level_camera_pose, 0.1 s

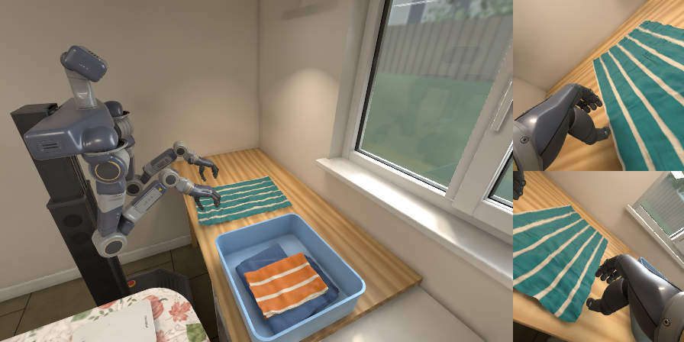R -219 640 890, 16 99 7, 90 -17 41, 46, tips 15 16 125, 21 77 125, 4 77 125, -12 78 122, -28 79 109. L -265 655 1174, 9 99 4, -90 10 -41, 44, tips 15 -17 124, 21 -76 126, 4 -76 125, -13 -77 122, -28 -79 109. Base. Camera 1542, 0 46 89, 100 0 0
R445660472516599507590483541046t500500500i500500500m500500500r500500500l500500500 L434664543509599504410510459044t500500500i500500500m500500500r500500500l500500500 B500500500

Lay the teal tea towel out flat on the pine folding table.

R448660475516598507590483541047 L434664544509599504410510459044l500500499 B489497500
